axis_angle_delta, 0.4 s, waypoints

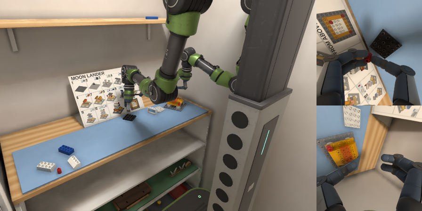R 494 -150 172, 64 13 -76, 69 34 64, 49, tips 0 -34 130, 12 32 131, -12 32 131. L 562 165 68, 36 -11 -93, -81 46 -37, 5, tips 0 11 129, 12 -11 130, -12 -11 130. Base. Camera -396 727 626, 69 -58 -44, -63 -77 3

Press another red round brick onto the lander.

right position: -3.2 -1.0 0.0; rotation: -0.57 0.16 0.81 45.4; gripper: 4.9; thumb: 0.0 0.0 0.0; index: 0.0 0.0 0.0; middle: 0.0 0.0 -0.1
left position: -1.5 -15.0 -0.1; rotation: -0.27 0.15 0.95 27.4; gripper: 0.0; thumb: 0.0 -0.4 -0.2; index: 0.0 0.4 -0.2; middle: 0.0 0.5 -0.3
base: 0.0 0.0 0.0
